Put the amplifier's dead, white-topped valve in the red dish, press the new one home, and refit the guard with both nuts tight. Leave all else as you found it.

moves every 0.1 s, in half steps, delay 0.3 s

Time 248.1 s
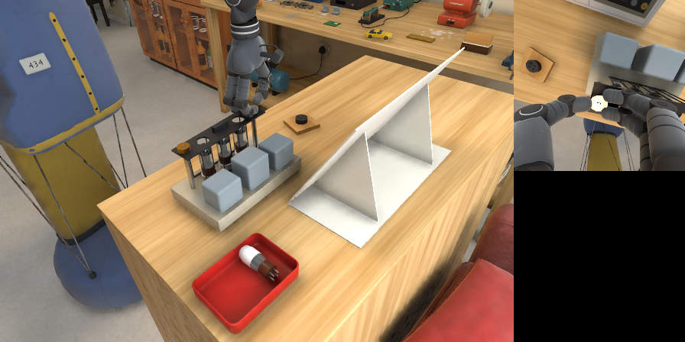C540 R491612444500600501434501425014t500477658i515514660m485514660e390479411

R500498502500604502500
R502498502500604502500e516538472
R502498502500604502500
R500498502498606502500
R500500502498604500500e516540474
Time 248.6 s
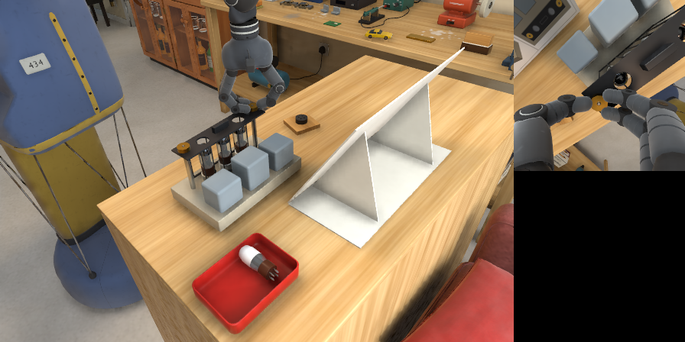C540 R491612444500600501401500513014t500478658i515514660m485514661e393488400

R500498502500602500500
R500498502500600500500
R500500502500598502500e514536482
R500498502500600502500
R500500502500600502500
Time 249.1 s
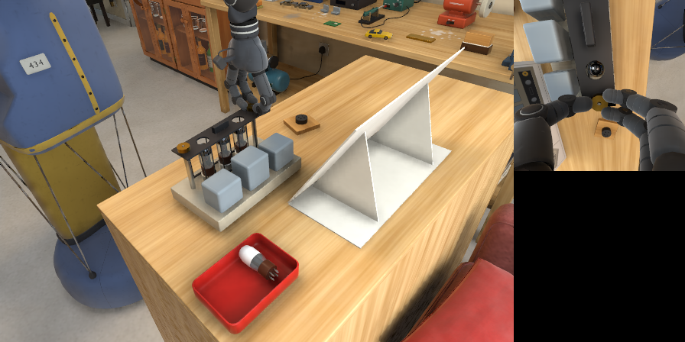C540 R491612444501600501455500589014t500478658i515514660m485514661e395498392

R500498502500598500500e512534484
R500498502500598500500
R500500502500598500500
R500500502500598500500e512532488
R500500502500600500500
